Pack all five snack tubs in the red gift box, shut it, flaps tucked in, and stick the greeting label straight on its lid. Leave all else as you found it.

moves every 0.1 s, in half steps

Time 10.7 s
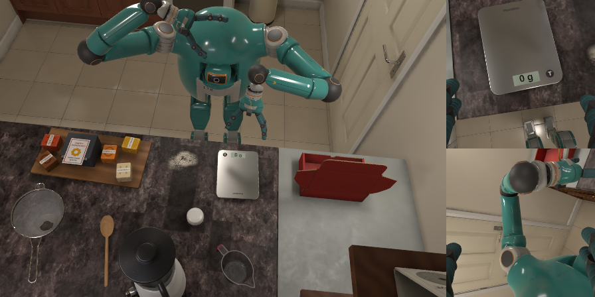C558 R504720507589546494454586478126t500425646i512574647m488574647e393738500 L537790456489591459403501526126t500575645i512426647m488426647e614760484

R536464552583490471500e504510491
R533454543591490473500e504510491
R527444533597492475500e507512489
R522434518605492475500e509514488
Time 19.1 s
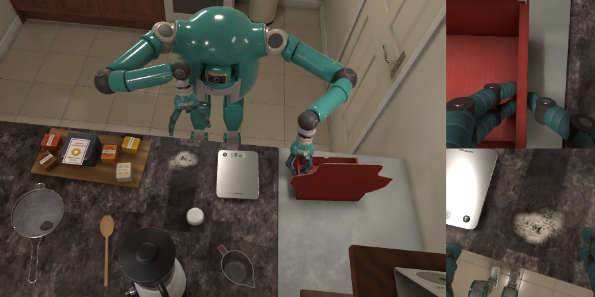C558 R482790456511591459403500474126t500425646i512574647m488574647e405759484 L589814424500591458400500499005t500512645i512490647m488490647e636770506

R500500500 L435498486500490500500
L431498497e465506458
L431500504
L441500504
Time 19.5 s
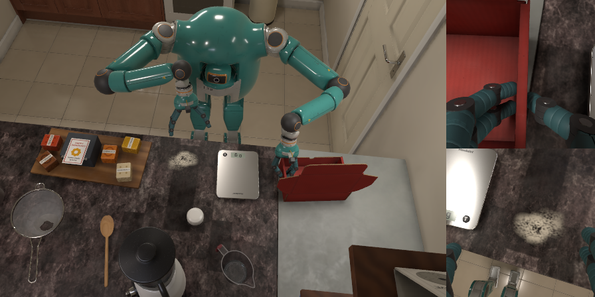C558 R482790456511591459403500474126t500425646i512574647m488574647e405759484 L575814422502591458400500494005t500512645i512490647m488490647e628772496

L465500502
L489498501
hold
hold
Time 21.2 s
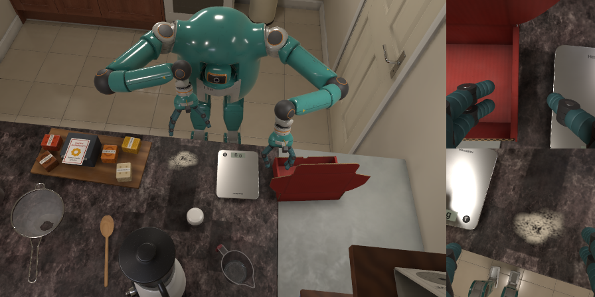C558 R482790456511591459403500474126t500425646i512574647m488574647e405759484 L567799426501591458400499498065t500542646i512460647m488460647e625767493

L436472567500518500500e492482492
L430482573500520500500
L428486573502520500500t500501500
L429480571502520500500
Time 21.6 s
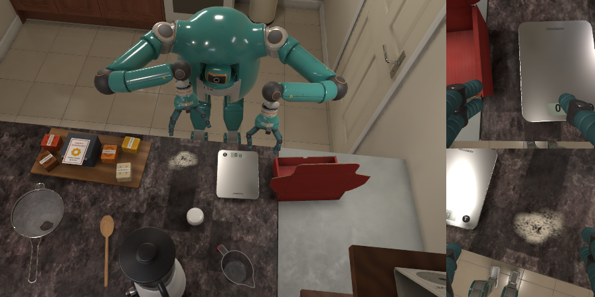C558 R482790456511591459403500474126t500425646i512574647m488574647e405759484 L551794442495590458401500512083t500551646i512451647m488450647e622764490

L431484571502520500500
L441486562500518500500
L455490547500514500500
L475496527
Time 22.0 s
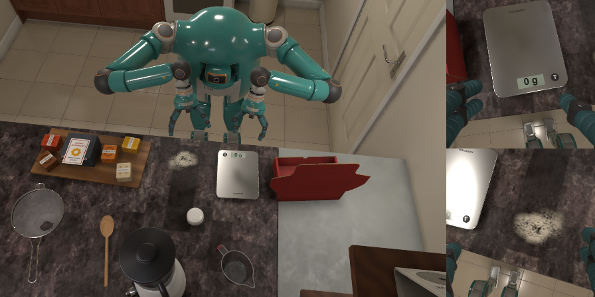C558 R482790456511591459403500474126t500425646i512574647m488574647e405759484 L538791455489591459403500525083t500551646i512451647m488450647e615763485

L492498508
hold
hold
hold
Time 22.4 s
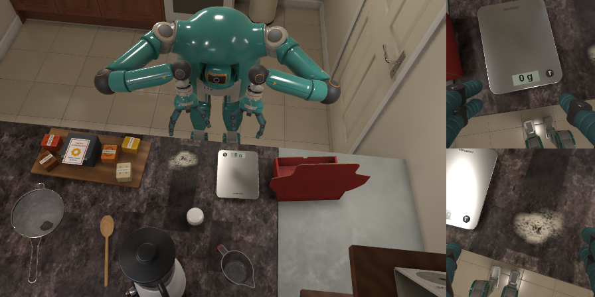C558 R482790456511591459403500474126t500425646i512574647m488574647e405759484 L537790456489591459403500526083t500551646i512451647m488450647e614762484

hold
B503496498
B509489496
B516481493
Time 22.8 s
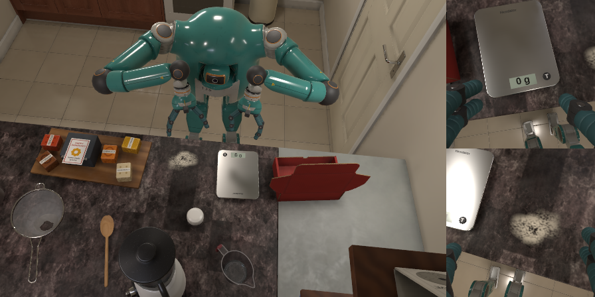C558 R479789455510591459403499475126t500425646i512574647m488574647e402759483 L534790454488591459404499526083t500551646i512451647m488450647e612762482

B522475490
B525471488
B526469488
B526469488
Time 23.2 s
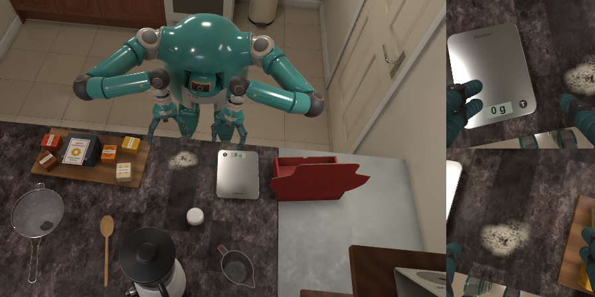C558 R461790444509591459402500479126t500425646i512574647m488574647e387759476 L516790442487591460405500530083t500551646i512451647m488450647e596763468

B525470488
B522474490
B517480492
B511487495
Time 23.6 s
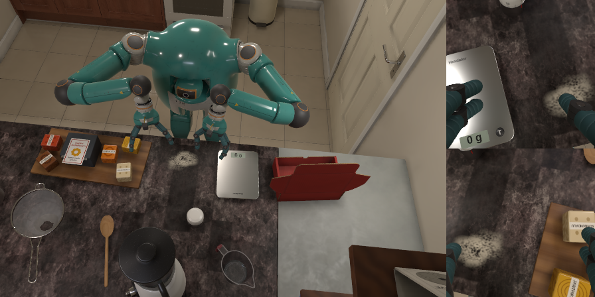C558 R446790436508591459402500481126t500425646i512574647m488574647e373759471 L501791432486591461405500533083t500551646i512451647m488450647e582762455

hold
hold
hold
hold
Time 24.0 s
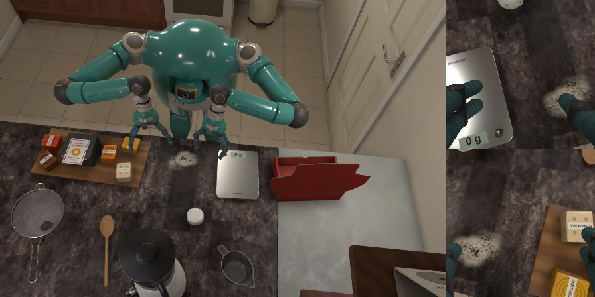C558 R447789437507591458402500482126t500425646i512574647m488574647e371759470 L502790433486591460406500533083t500551646i512451647m488450647e580762454

hold
hold
hold
hold
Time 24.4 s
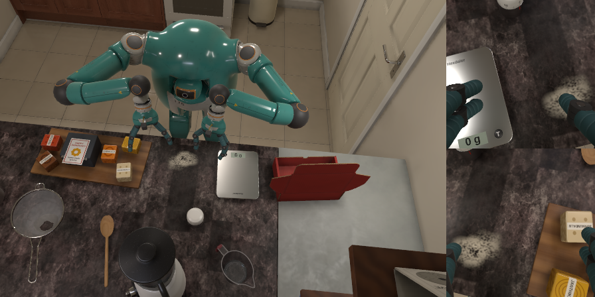C558 R447790436508591458402500482126t500425646i512574647m488574647e372759470 L502790432486591460406500533083t500551646i512451647m488450647e580762454

R475502500500496500500t500507500i500493500m500493500 L482502506500510500500t500498500
R447506499500490500500t500512500i500488500m500488500 L462506511500520500500t500495500i500502500m500502500
R422510499502486500500t500511500i500489500m500489500 L445508515500528498500t500496500
R407510500502484500500t500509499i500490499m500490499 L436510517500534498500t500499500i500501500m500501500
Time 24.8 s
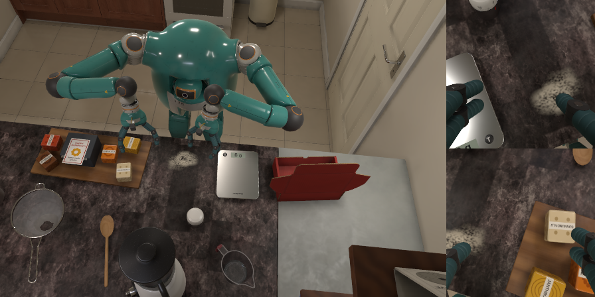C558 R434791436511591460403500474107t500437646i512562647m488562647e362760479 L492792435480591463412500548078t500547646i512452647m488451647e575764452

R403510501500484500500t500507500i500489500m500489500 L434510519500536500500t500496500i500503500m500503500
R403510499500482500500t500506500i500489500m500489500 L433510521502536500500t500501500i500500499m500501500
R403510499500482502500t500506500i500489500m500489500 L433510521502536499500t500498500i500503500m500503500
R403510499500484502500t500507500i500496500m500496500 L434510519500534498500t500501500i500501500m500501500
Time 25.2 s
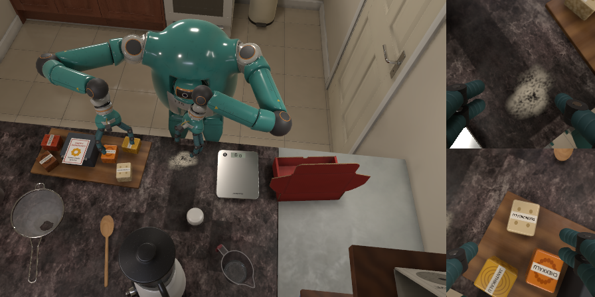C558 R413794436515591462408499461086t500445646i512549647m488549647e348759501 L477794439472592471429501570076t500546646i512454647m488453647e565766448

R403510499501484502500t500507500i500496500m500496500e471462592 L436510519500534500500t500496500i500504500m500504500
R402510498501482502500t500501500i500499500m500499500 L434510519500536500500t500501500i500499500m500501500
R403510499500482500500t500504501i500492500m500492500 L434510519500536500500i500499500
R403510499500482500500t500501500i500499500m500499500 L434512519502536500500m500499500
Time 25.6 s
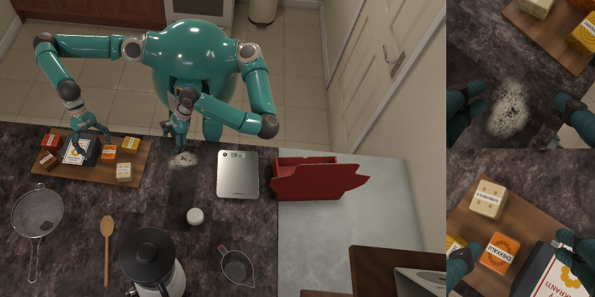C558 R391796436520592465414500450077t500450646i512544647m488544647e343750520 L462796444466592479450501587075t500546646i512454647m488455647e553768445

R402510498501482502500t500504500i500498500m500498500 L434510519502536500500
R403510499501482502500t500515498i500491499m500491499 L434510519500536498500
R403510499500482502500t500502500i500502500m500502500 L434510519500536498500
R405510499500482502500t500498500 L434510519500534500500
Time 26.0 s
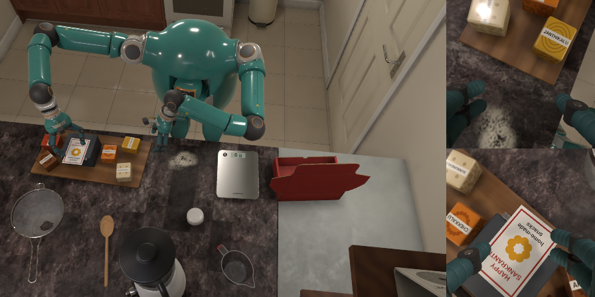C558 R370798436524592469421500439068t500457646i512542647m488542647e343744527 L447799448463592490476501597075t500547646i512454647m488455647e541769444

R405512499501482502500i500506500m500506500 L434510519500534500500
R403512499501484502500 L434510519500536500500
R403512499501484502500 L432510518500536500500
R407512500502482500500 L434510517500534500500
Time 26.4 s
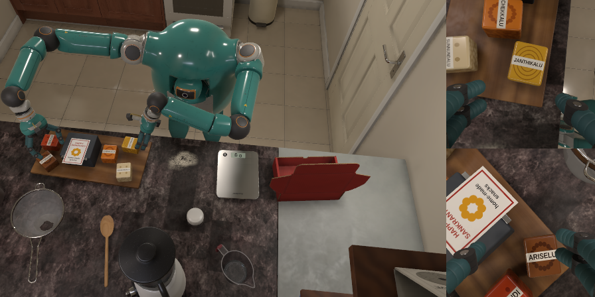C558 R348801436527593474430500429076t500453646i512546647m488546647e343748526 L432801452462593500503501600075t500547646i512454647m488455647e527770445

R421510501500484500500 L445508515502530499500
R438508499500490502500 L458506512500522500500
R467504500 L478504507500512500500
R492502500501498502500 L493502502
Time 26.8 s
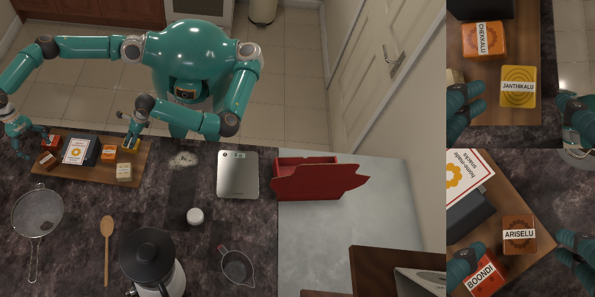C558 R338802436529593476434500424076t500453646i512546647m488546647e342754521 L425802454463593507517500599075t500547646i512454647m488454647e518770447

hold
hold
R505526497t500504500i500496500m500496500 L497524497t500496500i500504500m500504500
R509550496t500505500i500495500m500495500 L493550496t500497500i500502500m500502500
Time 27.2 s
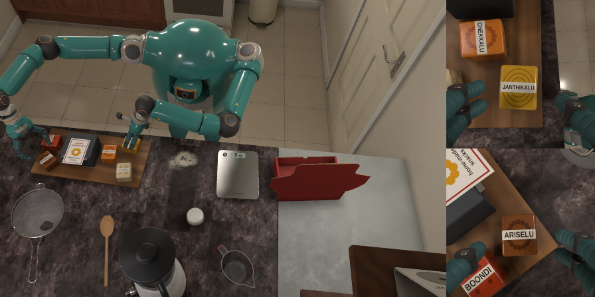C558 R338806435528593476435500424073t500455646i512544647m488544647e342754521 L424806454463593506517500599072t500545646i512456647m488456647e517771447

R512562495e498512501 L490560498t500493500i500505500m500505500e500528502
R512558495 L488556497t500499500i500501500m500501500e499524504
R510552494t500506499i500495500m500495500 L490552500t500495500i500505500m500504500
R506546493t500502499i500498500m500498500 L491544502t500501500i500501500m500501500
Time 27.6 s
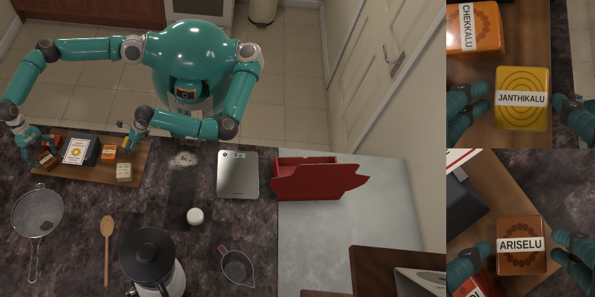C558 R341818434528593476435500424063t500460645i512540647m488540647e342758521 L422818454463593506517500599065t500541646i512459647m488459647e517777448

R503528497t500499500i500501500m500501500 L495528503t500501500i500501500
Ri500502500m500502500 Lt500501500
R500498500
Rt500505500i500495500m500495500 Lt500496500i500504500m500504500
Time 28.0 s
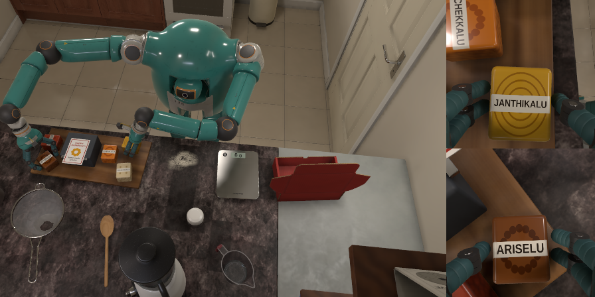C558 R341820434528593476435500424065t500458646i512541647m488541647e342760520 L421820454463593506517500599065t500542646i512459647m488459647e516779449

Rt500505500 Lt500495500i500505500m500505500
R500500500t500505500i500495500m500495500 Lt500495500i500505500
Rt500505500i500495500m500495500 Lt500495500i500505500m500505500
Rt500505500i500495500m500495500 Lt500495500i500505500m500505500
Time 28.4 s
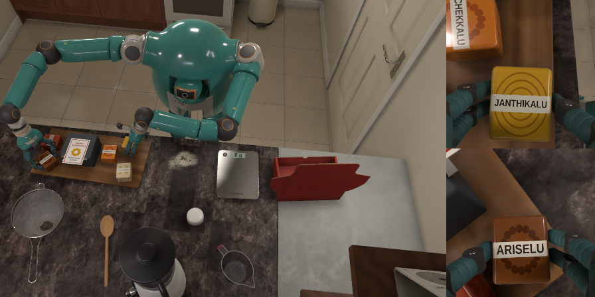C558 R341820434528593476435500424054t500464646i512535647m488535647e342760520 L421820454463593506517500599055t500536646i512465647m488464647e516779449

Rt500502500i500495500m500495500 Lt500495500i500505500m500505500
Rt500503500i500498500m500498500 Lt500500499i500500499m500505500
Rt500508498i500496499m500496499 Lt500497499i500502499m500502499
Rt500512497i500493498m500493498 Lt500493498i500505499m500504499
Rt500512497i500492498m500492498 Lt500488498i500508499m500507499
R500500500t500512498i500491499m500491499 Lt500487498i500509499m500508499
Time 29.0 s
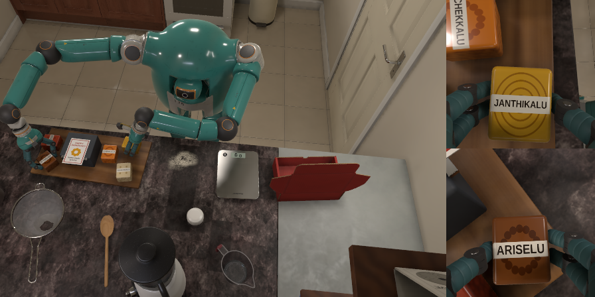C558 R341820434528593476435500424051t500466645i512534646m488534646e342760520 L421820454463593506517500599052t500534645i512465646m488465646e516779449

hold
Lt500489498i500510499m500509499
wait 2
R500472500500498500500 L504472499
R500442500 L509442498500498500500
R500416500 L520418495500494502500
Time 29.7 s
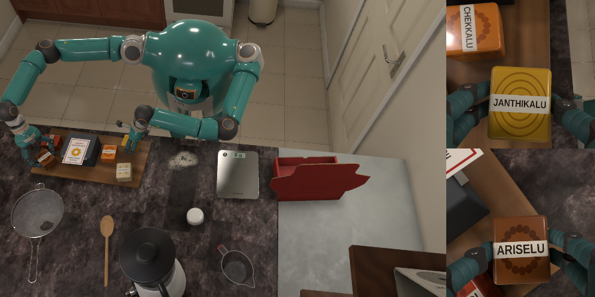C558 R341814434528593476436500424051t500466645i512534647m488534647e342757520 L422814453463593506516500599051t500534645i512466647m488465647e517776448

R508408502500502500500 L532414494500488502500
R533414502500506500500 L551436486500478500500
R559432502500510498500 L566468483500468500500e559480486
R583462504499514498500 L570484482500464502500
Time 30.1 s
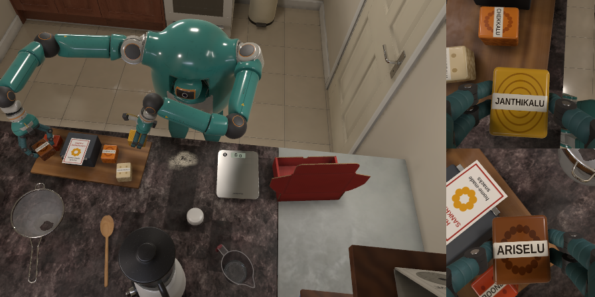C558 R347796434527593475432500427051t500466645i512534647m488534647e343751522 L433800451462592500500500600051t500534645i512466647m488465647e526769445

R598484504498518500500 L570488482500464502500
R602496505500518500500 L570492484500464500500
R604494503499518498500 L570490482500462500500
R600494502499520498500 L568490482500464500500
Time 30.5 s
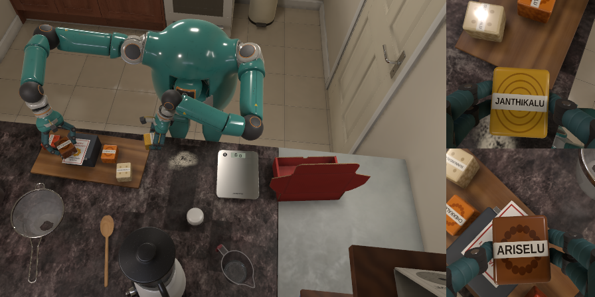C558 R370794435523592470423499437051t500466645i512534647m488534647e343745526 L449798447462592488472501596051t500534645i512466647m488465647e541769444

R602494503499520498500 L570490482498464500500
R602496503499518498500 L570490482498464500500
R604496505500518498500e500524457 L568490482500464502500
R604496505500520498500 L568490482500464502500
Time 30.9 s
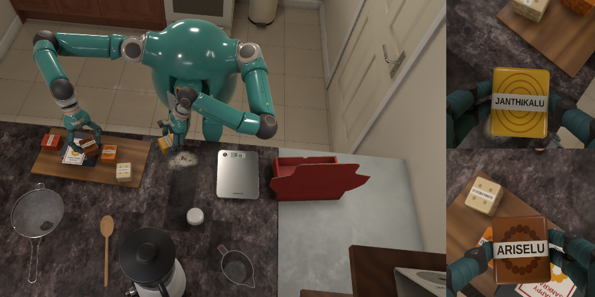C558 R392793436519592466414499448051t500466645i512534647m488534647e343749519 L464796443466591478447501584051t500534645i512466647m488465647e553768445

R602496503499520498500 L570488482500464500500
R600496502499520496500 L568490484500464500500
R602496503501520496500 L568492484500464500500
R602496503500518498500 L568490482500464500500e551484517
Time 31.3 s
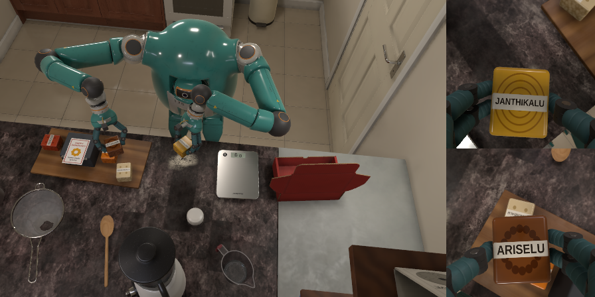C558 R415792436515591462408500462051t500466645i512534647m488534647e348757501 L480794439473591469425501567051t500534645i512466647m488465647e565766448

R606496504500518498500 L571490480500464500500
R604494505499520498500 L570488482498464501500
R600496504498520500500 L568490484498464500500
R586496503500516500500 L557492485500470500500
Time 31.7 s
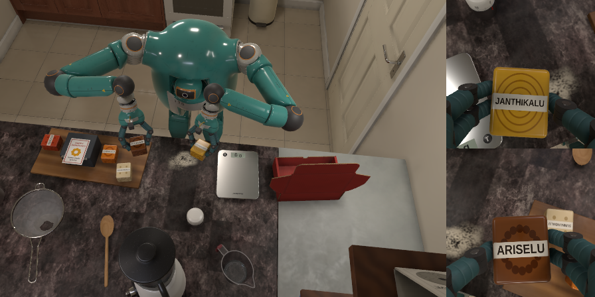C558 R438791437510591459403500475051t500466645i512534647m488534647e362760479 L495791435482591462410500543051t500534645i512466647m488465647e576763452

R567498502500512498500 L544494488500476500500
R537498501 L524496494500486500500
R510498500500502500500
R498500501
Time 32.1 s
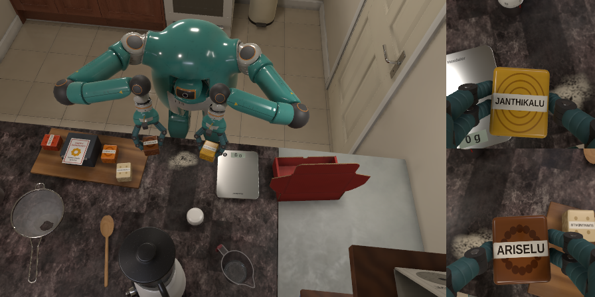C558 R447790437508591458402500481051t500466645i512534647m488534647e371759470 L502790433486591460405500532051t500534645i512466647m488465647e580762455

hold
R500500500
B499502501
B498506504
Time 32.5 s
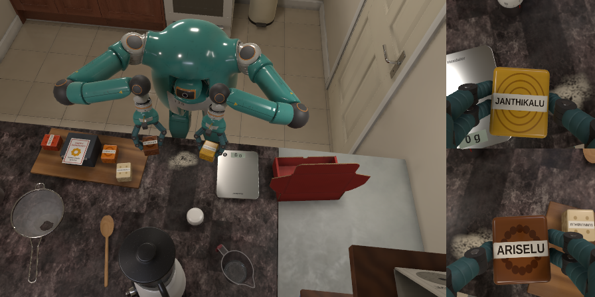C558 R447790437508591459402500481051t500466645i512534647m488534647e372759470 L502790433486591460405500533051t500534645i512466647m488465647e580762455

B497511507
B495515510
B493519513
B492522515
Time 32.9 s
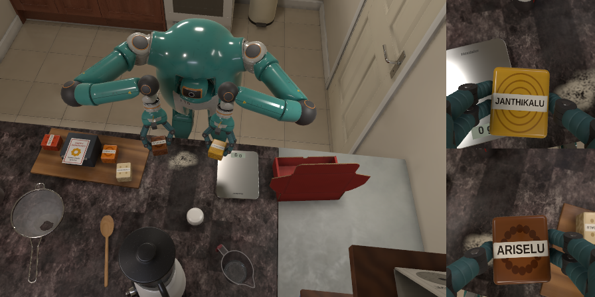C558 R456790438509591459402500478051t500466645i512534647m488534647e380759469 L511790436487591460405500530051t500534645i512466647m488465647e589762459

B491525517
B490528519
B490531521
B489533522
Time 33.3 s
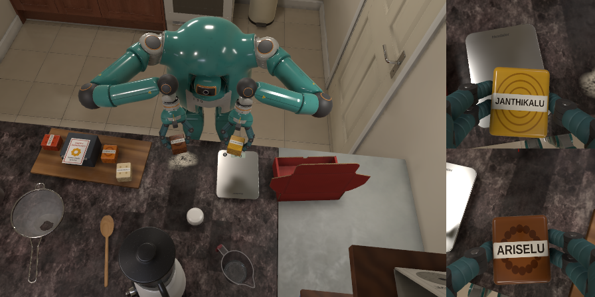C558 R475790440512591459404500472051t500466645i512534647m488534647e397759466 L530790441490591459403500524051t500534645i512466647m488465647e606762469

B488535523
B487536524
B487536525
B487537526
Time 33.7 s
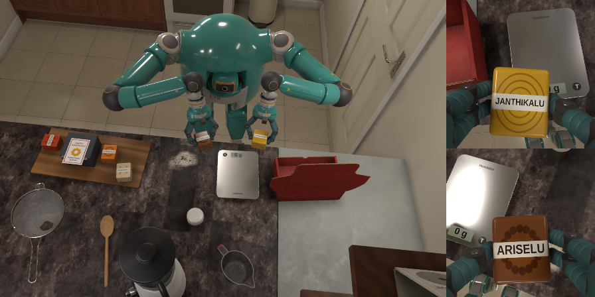C558 R499790445515591460406500465051t500466645i512534647m488534647e419759465 L553790450493591458401500517051t500534645i512466647m488465647e627762483

B487536525
B487536524
B487535524
B488533523
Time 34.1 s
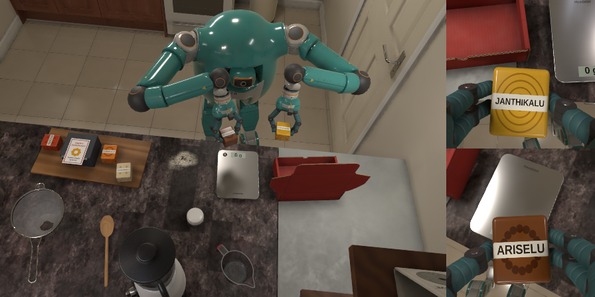C558 R522790451517591462409500458051t500466645i512534647m488534647e441759465 L576790460496591458400500509051t500534645i512466647m488465647e648762499

B489530521
B490528519
B492526517
B493523515
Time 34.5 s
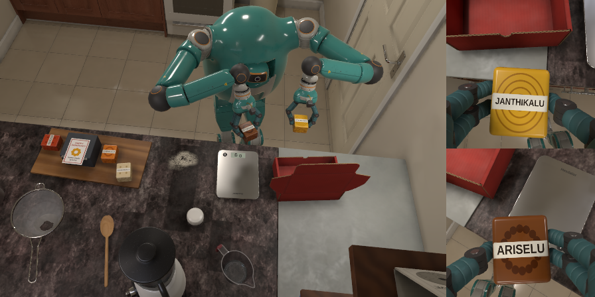C558 R540790457520591463412500453051t500466645i512534647m488534647e459759467 L594790470499591458400500503051t500534645i512466647m488465647e663762513

B494519513
B495515510
B496510507
B497506505
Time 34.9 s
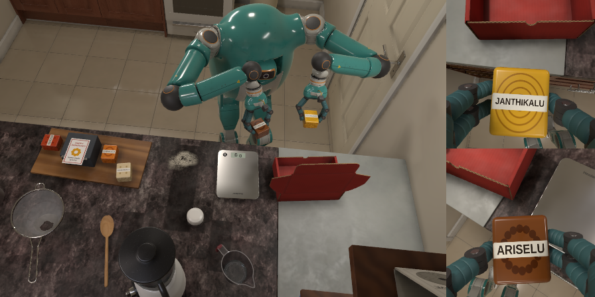C558 R550790461521591463413500450051t500466645i512534647m488534647e468759468 L604790475500591458400500500051t500534645i512466647m488465647e671762521

hold
hold
hold
hold
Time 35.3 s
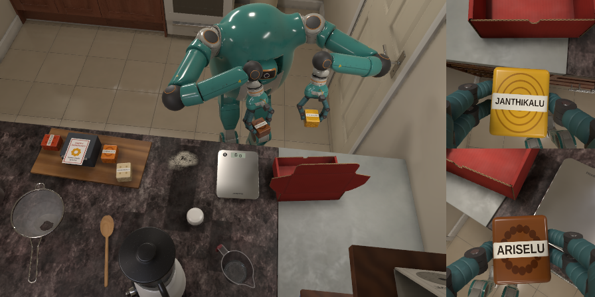C558 R551790461521591463414500450051t500466645i512534647m488534647e469759468 L604790476500591458400500500051t500534645i512466647m488465647e671762522

hold
hold
R520502484501504496500 L500500498
R544504465502510490500 L501500494500502500500
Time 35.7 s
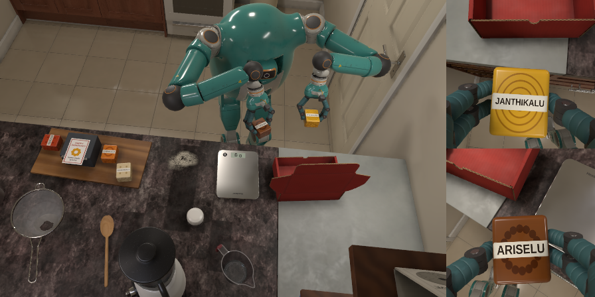C558 R553790460522590463413501451051t500466645i512534647m488534647e470760467 L604790476500591458400500500051t500534645i512466647m488465647e671762522

R563506452503514486500
R576508445503516486500
R578508443504516484500
R578508441502516482500
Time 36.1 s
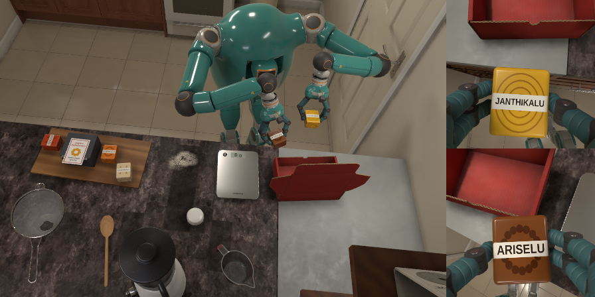C558 R568792449527589464409512461051t500466645i512534647m488534647e482764464 L604790475500591458400500500051t500534645i512466647m488465647e671763522

R578508441502516482500
R581508440504516483500
R580508442504516484500
R578508441502518484500e564504499
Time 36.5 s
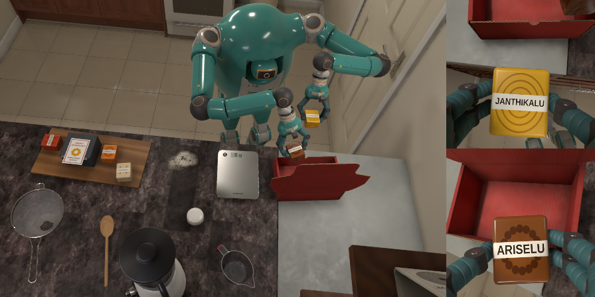C558 R586794436533587463407524473051t500466645i512534647m488534647e496767463 L604790475500591458400500500051t500534645i512466647m488465647e671763522

R579508439502518482500e565502504
R578508441502516482500e570504507
R580508442502516482500t500511498i500490498m500490498e573502512
R578510443504516484500
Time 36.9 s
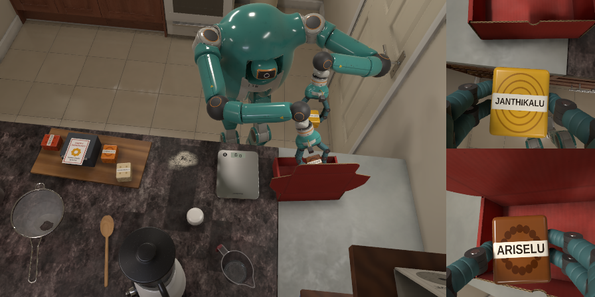C558 R604796422539584461408536486051t500466645i512534647m488534647e512767465 L604790475500591458400500500051t500534645i512466647m488465647e671763522

R566506450501514486500
R552504464501512488500
R528502480
hold
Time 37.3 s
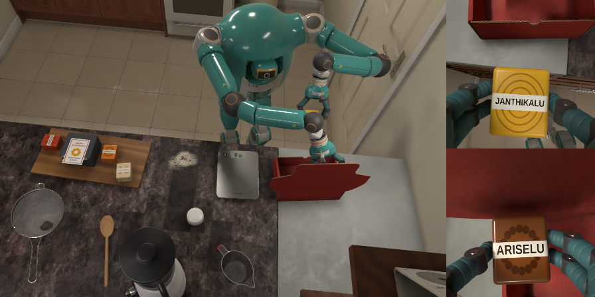C558 R615798414541581459410543494051t500466645i512534647m488534647e525766468 L604790475500591458400500500051t500534645i512466647m488465647e671763522

hold
R500500500
R500504498
R501530494
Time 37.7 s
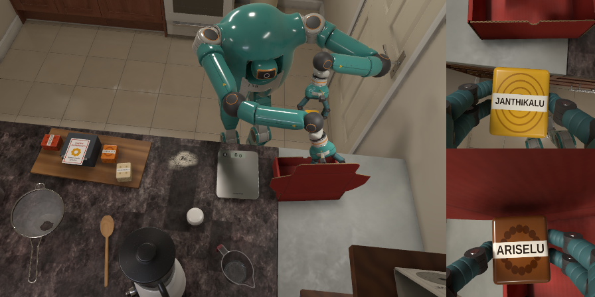C558 R615798414542581459410543494051t500466645i512534647m488534647e525767468 L604790475500591458400500501051t500534645i512466647m488465647e671763522

R502558492
R500578494
R500582498
R500568500e493532502
